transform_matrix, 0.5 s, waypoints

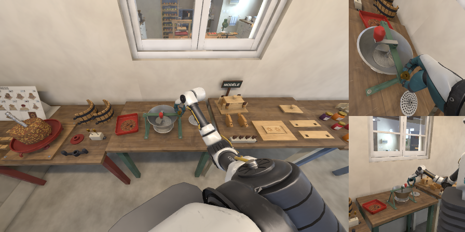R 546 -353 186, -1 0 -100, 96 27 -1, 21, tips 14 30 123, 24 66 125, 6 66 125, -9 40 60, -21 40 54. Base. Head -29 47. Camera 61 -42 760, 60 -33 -73, -48 -87 0
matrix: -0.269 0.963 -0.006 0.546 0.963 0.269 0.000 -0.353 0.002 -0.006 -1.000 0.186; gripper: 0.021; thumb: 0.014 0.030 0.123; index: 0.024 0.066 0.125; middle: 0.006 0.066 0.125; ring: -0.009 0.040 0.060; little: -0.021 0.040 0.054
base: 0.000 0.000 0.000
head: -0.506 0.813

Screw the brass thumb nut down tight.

matrix: 0.740 0.673 0.002 0.547 0.673 -0.740 0.000 -0.351 0.001 0.002 -1.000 0.186; gripper: 0.006; thumb: 0.017 0.050 0.116; index: 0.023 0.055 0.122; middle: 0.005 0.055 0.120; ring: -0.010 0.041 0.057; little: -0.021 0.041 0.051
